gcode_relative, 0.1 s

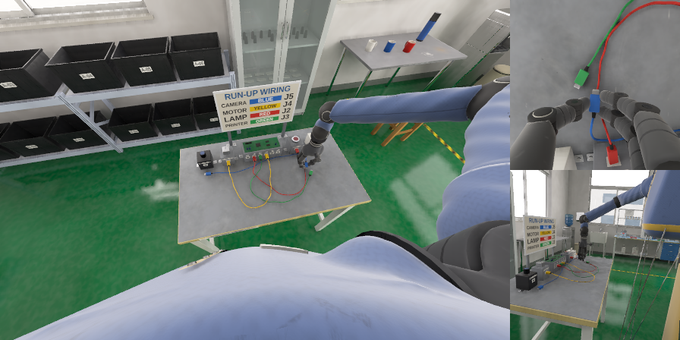R 661 -364 48, -1 0 -100, 7 100 0, 13, tips 0 -19 177, 15 17 178, -15 17 178. Camera 126 -14 882, 53 -4 -85, -9 -100 0

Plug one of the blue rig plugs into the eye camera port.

G91 G1 X1.3 Y-4.2 Z0.9 A0.0 B0.1 C4.6 S0.4
M100 (middle) 0.0 0.5 0.9
